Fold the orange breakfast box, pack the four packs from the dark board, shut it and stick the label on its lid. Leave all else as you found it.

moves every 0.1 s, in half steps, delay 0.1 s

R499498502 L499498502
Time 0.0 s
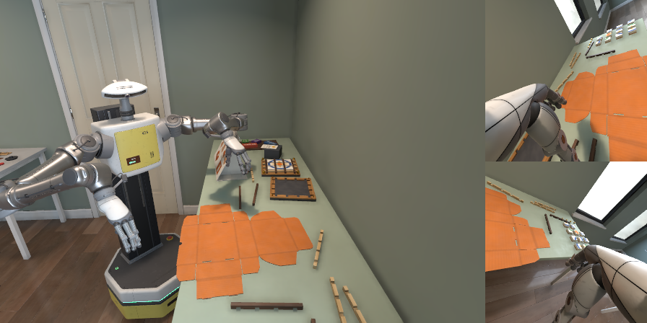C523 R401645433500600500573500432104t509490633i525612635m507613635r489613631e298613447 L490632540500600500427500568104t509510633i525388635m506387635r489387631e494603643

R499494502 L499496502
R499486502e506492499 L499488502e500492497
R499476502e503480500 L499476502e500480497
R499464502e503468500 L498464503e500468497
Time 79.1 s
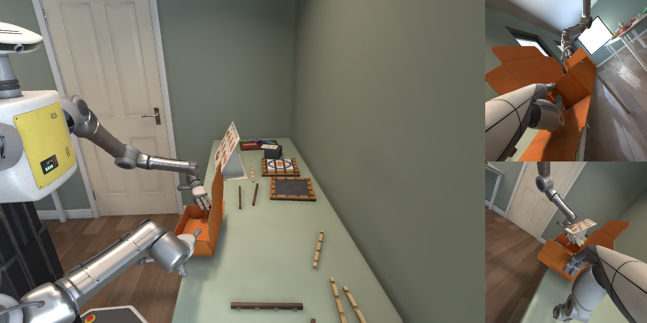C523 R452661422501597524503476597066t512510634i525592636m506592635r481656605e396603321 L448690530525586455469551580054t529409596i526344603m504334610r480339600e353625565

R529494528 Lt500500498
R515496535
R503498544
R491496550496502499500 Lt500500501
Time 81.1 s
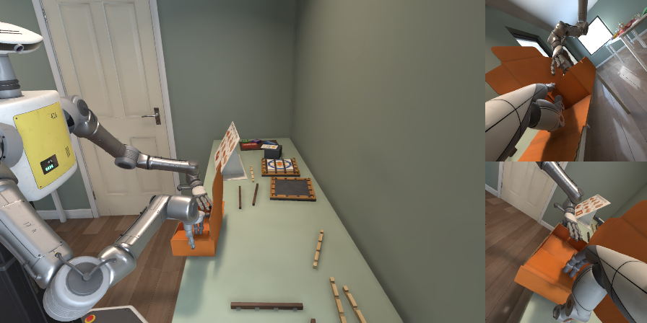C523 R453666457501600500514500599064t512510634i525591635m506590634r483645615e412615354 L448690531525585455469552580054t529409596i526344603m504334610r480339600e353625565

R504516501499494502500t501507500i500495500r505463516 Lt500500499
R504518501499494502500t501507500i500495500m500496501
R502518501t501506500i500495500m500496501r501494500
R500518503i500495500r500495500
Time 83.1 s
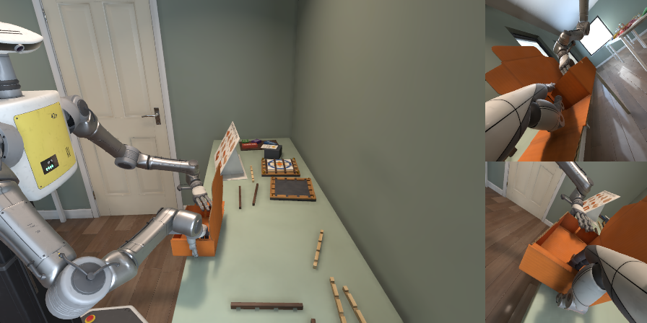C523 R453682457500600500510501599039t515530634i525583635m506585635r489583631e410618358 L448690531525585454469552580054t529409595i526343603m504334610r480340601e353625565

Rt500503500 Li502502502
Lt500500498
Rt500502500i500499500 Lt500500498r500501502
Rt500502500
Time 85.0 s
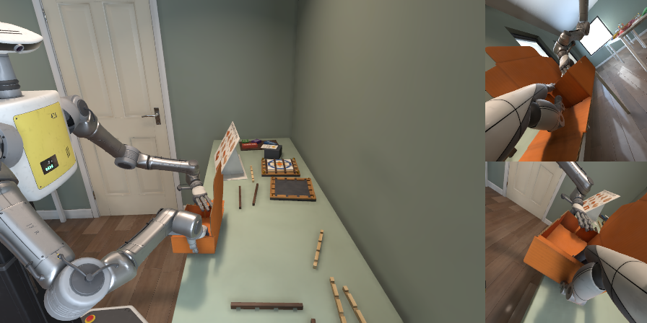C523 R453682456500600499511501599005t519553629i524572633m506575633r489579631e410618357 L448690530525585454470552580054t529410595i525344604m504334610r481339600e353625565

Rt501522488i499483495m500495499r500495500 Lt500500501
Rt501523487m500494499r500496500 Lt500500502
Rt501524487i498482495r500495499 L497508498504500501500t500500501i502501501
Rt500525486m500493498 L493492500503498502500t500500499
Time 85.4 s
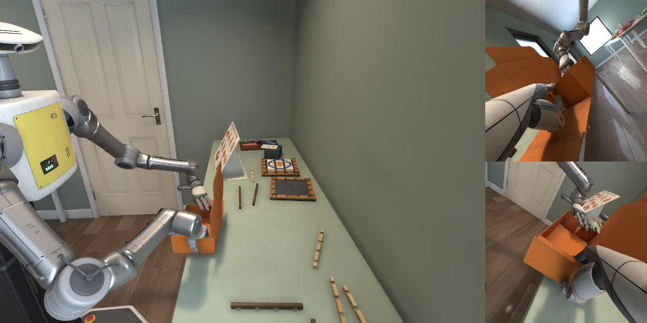C523 R453682456500600499510501599004t519552630i525572634m506574633r489575631e410618357 L448690530525585454470552580054t529410596i525344604m504334610r481339600e353625565

Rt500526486i498482494r500495499 L488472504503496507500
Rt500526486i498481494 L485450507503496510500e480474532
Rt500526486i498481493m500492497 L484434506505500511500i502498497r501502503e480462542
Rt500526486i498479493 L475418504520512514500t500500501e490440559
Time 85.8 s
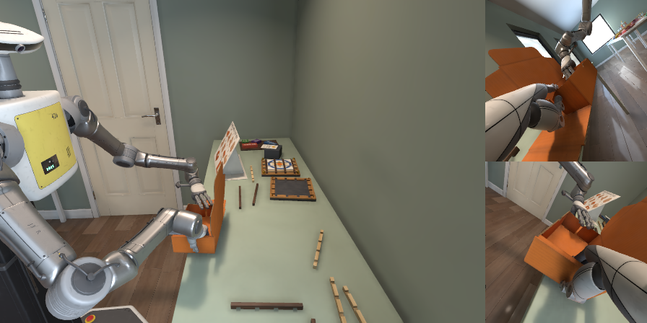C523 R454682457500600500510501599004t519553630i525572634m507573634r489574631e410618357 L446685532523587456466550580052t529410595i527347608m504334610r480341603e349622568

R498500496t499525486m499491497r500495499 L466406503537526517500t500500502
Rt499525486 L466410503543530516500t500500501r500501501
Rt499526486 L470428501538524512500t500500499
Rt499526485r500495498 L481456499523516509500t500500498
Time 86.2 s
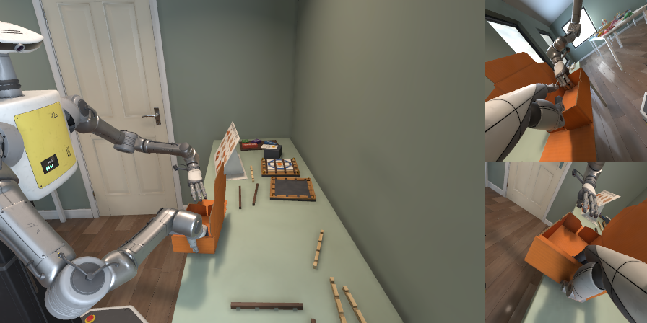C523 R453682457500600500510501599004t519553631i525572635m506573634r489574631e410618357 L440668533509596473473528592052t529410596i528348608m504334610r481343605e348608581

Rt499526485m500491496
Rt498526485
Rt498526485 Lt500500501
Rt498526485 Lt500500502i501496494
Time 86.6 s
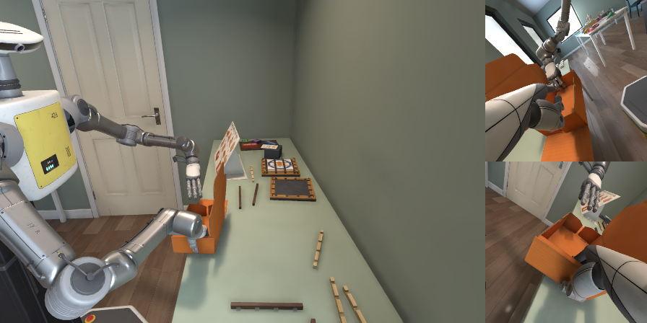C523 R453682457500600499510501599004t519553631i525572635m506573634r489573631e410618357 L438663534503598483479517596052t529410594i528348608m504334610r481344606e350602585

Rt497525485 Lt499503506i500500499m500502502
Rt497525486 Lt494524526i499512511m501511510r501504504
Rt497525486m500490496 Lt487559540i498523519m502525519r504513512
Rt496525486 L498498499t484579531i497529519m502536520r506529520
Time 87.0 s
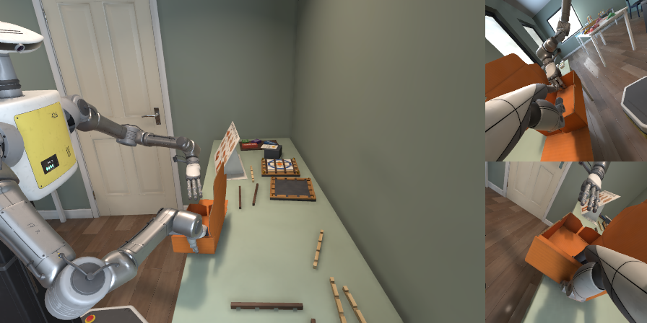C523 R453682457500600500510501599003t519553631i525572635m506573633r489573631e410618357 L438663534503598483479518596054t527416605i528353614m505338614r481345607e350602585

R498498499t496525486 Lt487572511m501535513r506536520
Rt496524487 Lt493545497i499516507m500526506
Rt495524487 Lt497522496m500514502r502514505
Rt495524487 Li500505502
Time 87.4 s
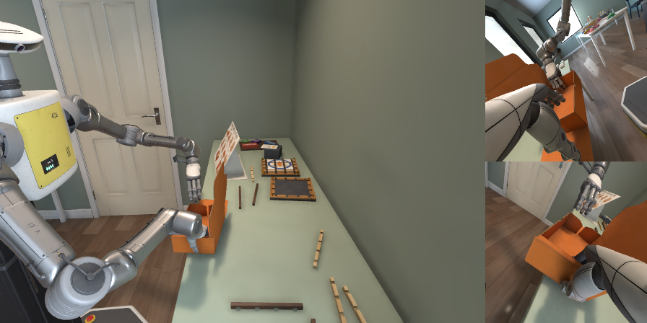C523 R453682457500600499510501599003t519553631i525572635m506573633r489573630e410618357 L438663534503598483479518596103t510502635i525383633m506381634r488382630e350602585

Rt495525487 L498498496t500499500i500505501m500503500r500503500
R507498500500494500500t495525487 L499494477501500498500t501493500i500508501m500505500r500505500
R517498500500484500500t495525486 L499488450503502500500t502490500i500510500m500508500r500508500
R524496500501480498500t496526486r501496499 L500482417504504501500t502490500i500510500m500510500r500509500
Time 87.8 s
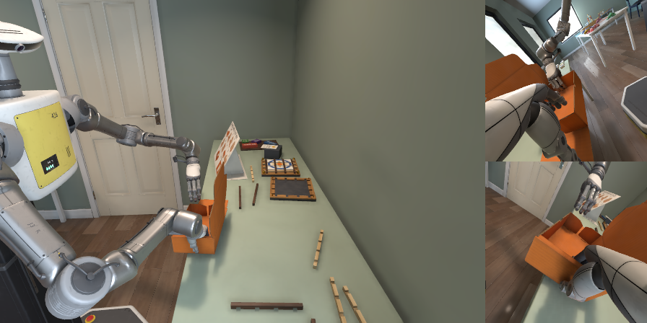C523 R454682457500600499509501600004t519552631i525572635m506572633r489573630e410617357 L438663533504598483479518596099t509506634i525392635m506389635r489389631e350603584

R524498500501480498500t495526486m500490496 L500476392506506502500t502490500i500510500m500511500r500510500
R514498500500486500500t495526486 L499474377507506500500t502490500i500510500m500511500r500510500
Rt495526485i498478492 L498472371507506500500t502489500i500510500m500510500r500511500
R498498499500498500500t495526485 L498474371506504499500t502489500i500510500m500510500r500511500
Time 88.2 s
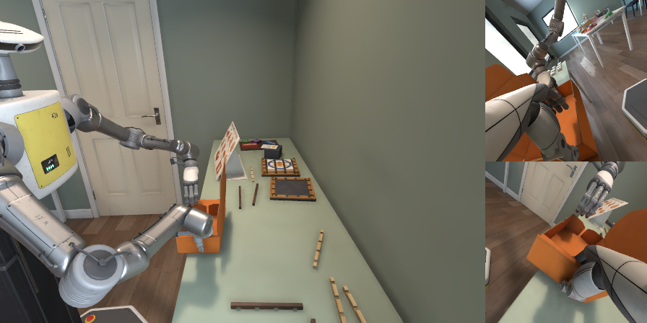C523 R459682458500600499495501600003t519553631i525572635m506572633r489571630e417612361 L438659510502599488483512598069t512491634i525407635m506404635r489403631e359608579

R498496499t495526485m500490495r500497499 L500478372504506501500t501496500i500505500m500510500r500511500
Rt495526485 L502488376500506500500t500497500i500505500m500505500r500505500
Rt495526485 L506498381496506499500t500498500m500505500r500504500
Rt495526485 L504506395494504498500t500493500i500505500m500501500
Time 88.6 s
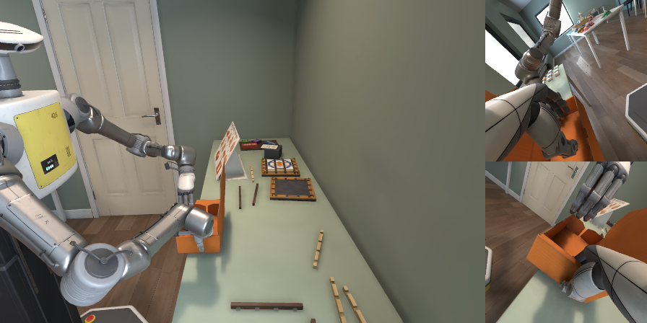C523 R459681458500600499495501600003t519553631i525572635m507572633r489571630e417612361 L438655484501599490487510599052t513484634i525416635m506414635r489415631e371615567

Rt495526485 L502510414494504498500t500501500i500501500r500501500
Rt495526485 L500518444494502498500t500501500r500501500
Rt495526485 L500528473t500501500m500501500
Rt495526485 L499524494
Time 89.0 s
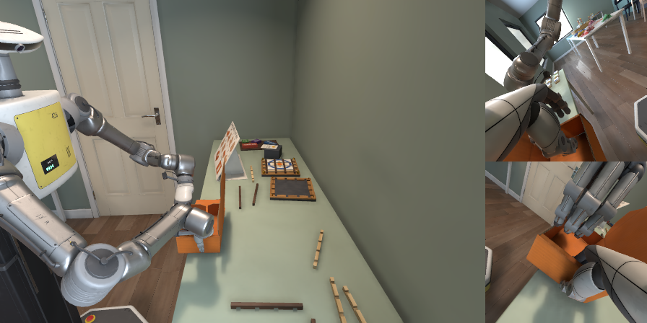C523 R459681458500600499495501600003t519553631i525572635m507572633r489571630e417612361 L439658469501599487489513598049t513482634i525418635m506415635r489416631e375620560

Rt495526485
Rt495526485
Rt495526485r500496499
Rt495526485
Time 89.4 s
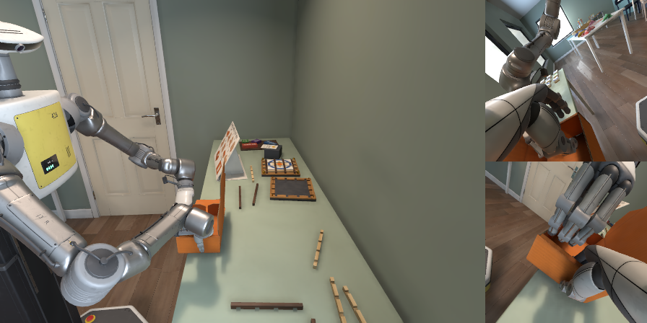C523 R459681458500600499495501600003t519553631i525572635m507572633r489571630e417612361 L439661469501599486489514598048t513481634i525417635m506417635r489417631e374621559

Rt495526486
Rt495526486
Rt495526486m500489495 L496498499
Rt495526485
Rt495526485
Rt495526485
Rt495526486i498479493
Rt494521489i499484495m499491496r500497499 L500502500500502500500
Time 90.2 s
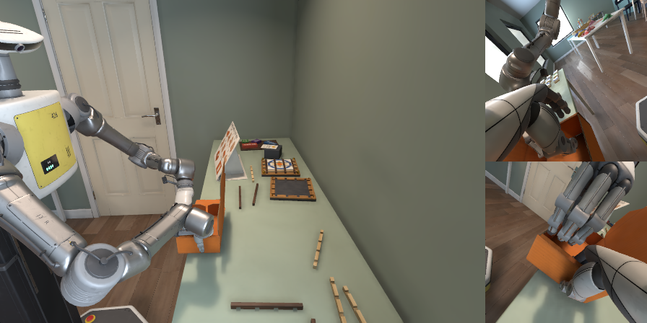C523 R459681458500600499495501600003t519552631i525572635m507571633r489571630e417612361 L439661469501599486489514598048t513481634i525417635m506417635r489417631e374621559

Rt493514494i500488497m499493497r500498499 L502516501500508500500
Rt494508496i500493498m499497498r500499500 L503528502500512500500
Rt495505498i500495499m500499499r499500500 L502528501
Rt495504498i500496499m500499500r500501500 L500522500
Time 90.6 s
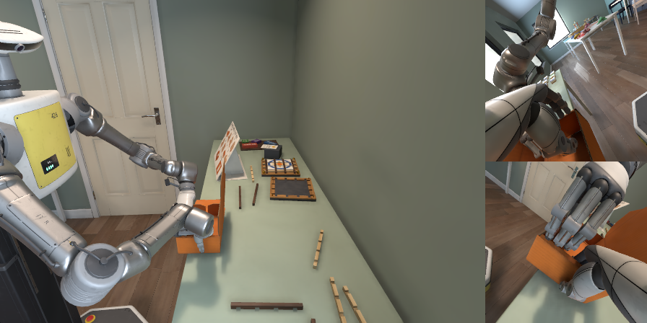C523 R459682458500600499495501600005t519551632i525572635m506572633r489571630e417612361 L440665469500599486494514599048t513481634i525417635m506417635r489417631e375621558

Rt496503499m500500501 L497520500
Rt496503499i499497499m500502501r500501501 L497528500e494512488
Rt497502499r499501501 L499534502e495514487
Rt496502499i500498499m500501501 L499538502m500498502
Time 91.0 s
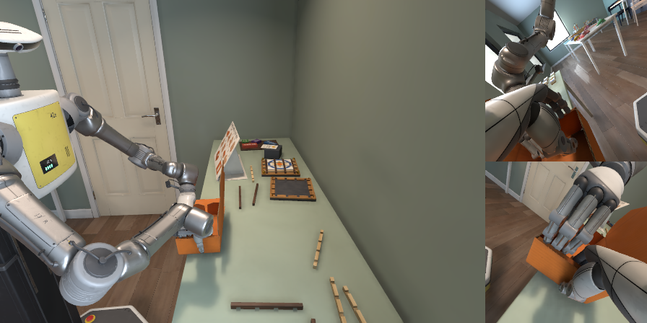C523 R458681458500600499495501600007t518549633i525572635m506573634r489573631e417612361 L440666468501599483495517598048t513481634i525416635m506418634r489417631e374621558

Rt497502500 Li499502501m500498503
Rt497503499i500499500 L499534504509500501500i498507501
Rt497503499i500500501 Li497516501m500501500
Rt497504498 Li497523500m500501499
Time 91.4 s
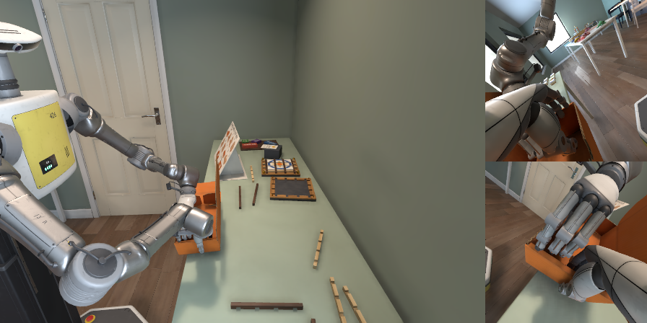C523 R459681457500600500495500600009t518547634i525572635m506573634r488573631e417612361 L440668468500598481495519598057t513481634i526399635m506416636r489417631e374623557

Rt497504499 Li497527500
Rt497504499 Li497531499
Rt497504499 L500522507i497534498
Rt497504498i500499499 Li497535497
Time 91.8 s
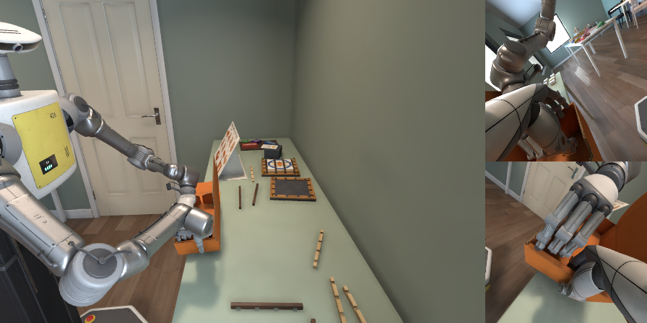C523 R459681457500600500495500600009t518548634i525572635m506573634r488573631e417612361 L439668468501598481495519598055t513481634i526402635m506417636r489417631e374623557

Rt497504498 Li497536496
Rt497503499i499498499 Li496536495
Rt497503499 Li496534494
Rt497503499i500497500m500499500 L500530510i496531493
